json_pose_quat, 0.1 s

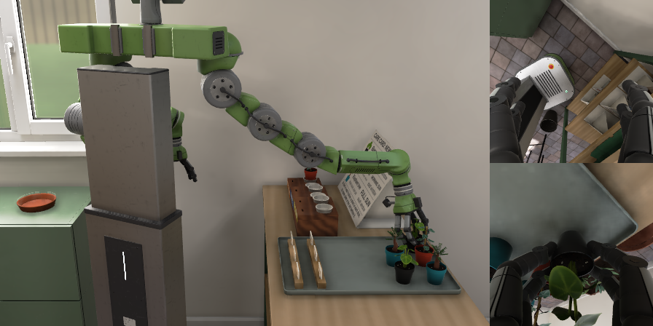R 362 -753 49, -14 -32 -94, 91 -42 0, 37, tips 18 -25 148, 18 28 147, -18 29 148, -18 -28 147. L 340 149 117, 0 0 -100, 87 -49 0, 126, tips 18 74 147, 18 -74 147, -18 -74 147, -18 74 147. Base. Camera -1218 -906 797, 86 41 -31, 43 -90 -1
{"right": {"position": [0.362, -0.753, 0.049], "rotation": [0.097, 0.829, 0.530, -0.148], "gripper": 0.037, "thumb": [0.018, -0.025, 0.148], "index": [0.018, 0.028, 0.147], "middle": [-0.018, 0.029, 0.148], "ring": [-0.018, -0.028, 0.147]}, "left": {"position": [0.340, 0.149, 0.117], "rotation": [0.001, 0.863, 0.505, 0.000], "gripper": 0.126, "thumb": [0.018, 0.074, 0.147], "index": [0.018, -0.074, 0.147], "middle": [-0.018, -0.074, 0.147], "ring": [-0.018, 0.074, 0.147]}, "base": [0.000, 0.000, 0.000]}

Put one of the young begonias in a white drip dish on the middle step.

{"right": {"position": [0.363, -0.752, 0.060], "gripper": 0.022, "thumb": [0.018, -0.018, 0.144], "index": [0.018, 0.016, 0.143], "middle": [-0.018, 0.015, 0.143], "ring": [-0.018, -0.016, 0.143]}}
